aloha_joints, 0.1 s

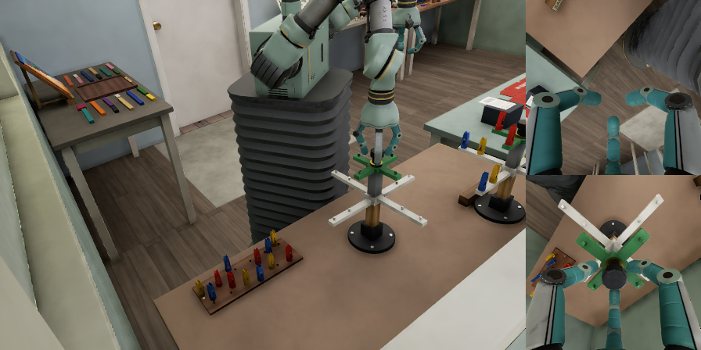R joints 142 -13 147 127 42 43 118, 375 -314 300, 0 0 -100, 95 -31 0, 49, tips 0 -33 147, 28 15 147, -26 18 147. L joints 124 44 -96 127 -95 109 -88, 349 177 414, 0 0 -100, -70 -71 0, 38, tips 0 27 132, 23 -13 132, -23 -13 132. Torso joints 416. Base. Camera 528 -1191 829, -41 72 -55, 89 43 -10
[2.169, 0.767, -1.681, 2.211, -1.658, 1.902, -1.538, 0.27, 0.000, 0.027, 0.132, 0.023, -0.013, 0.132, -0.023, -0.013, 0.132, 2.479, -0.219, 2.558, 2.221, 0.741, 0.746, 2.058, 0.34, 0.000, -0.033, 0.147, 0.028, 0.015, 0.147, -0.026, 0.018, 0.147, 0.416, 0.000, 0.000, 0.000]

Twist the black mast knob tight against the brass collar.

[2.169, 0.766, -1.682, 2.210, -1.659, 1.902, -1.539, 0.26, 0.000, 0.028, 0.132, 0.023, -0.013, 0.132, -0.023, -0.013, 0.132, 2.499, -0.190, 2.595, 2.218, 0.699, 0.705, 1.540, 0.38, 0.000, -0.034, 0.146, 0.030, 0.017, 0.147, -0.030, 0.018, 0.147, 0.416, 0.000, 0.000, 0.000]
